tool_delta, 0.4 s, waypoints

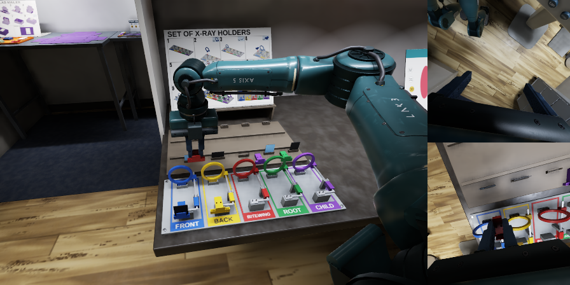R -49 356 426, -1 100 1, 99 1 14, 17. L -455 221 -47, 0 100 0, -87 0 -49, 110. Base. Head -29 37. Camera 463, 0 60 80, 100 0 0

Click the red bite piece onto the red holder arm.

R410593504499499500483 L500500500500500500500 B500500500 E501500
